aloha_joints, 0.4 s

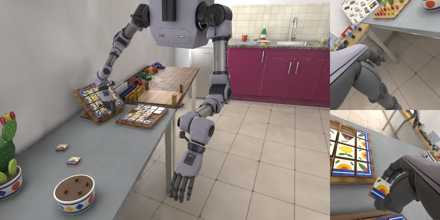R joints -43 57 112 86 -43 -75, 208 -386 77, 1 0 -100, 34 94 0, 43, tips 15 17 124, 23 75 125, 5 75 125, -12 43 56, -28 39 51. L joints 6 11 86 12 -55 -1, 518 346 83, 0 0 -100, -100 0 0, 96, tips 15 12 123, 26 -105 124, 5 -106 125, -16 -106 122, -40 -102 103. Torso joints 570. Base. Camera 1064 680 676, -73 -55 -41, -59 81 -2
[0.102, 0.193, 1.498, 0.203, -0.956, -0.016, 1.00, 0.015, 0.012, 0.123, 0.026, -0.105, 0.124, 0.005, -0.106, 0.125, -0.016, -0.106, 0.122, -0.040, -0.102, 0.103, -0.750, 1.002, 1.961, 1.499, -0.742, -1.313, 0.45, 0.015, 0.017, 0.124, 0.023, 0.075, 0.125, 0.005, 0.075, 0.125, -0.012, 0.043, 0.056, -0.028, 0.039, 0.051, 0.570, 0.000, 0.000, 0.000]

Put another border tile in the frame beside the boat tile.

[0.101, 0.193, 1.499, 0.201, -0.955, -0.015, 1.00, 0.015, 0.012, 0.123, 0.026, -0.105, 0.124, 0.005, -0.106, 0.125, -0.016, -0.106, 0.122, -0.040, -0.102, 0.103, -0.956, 0.998, 2.063, 1.455, -0.834, -1.664, 0.30, 0.016, 0.032, 0.122, 0.022, 0.067, 0.124, 0.005, 0.067, 0.124, -0.012, 0.042, 0.056, -0.027, 0.039, 0.052, 0.570, 0.000, 0.000, 0.000]
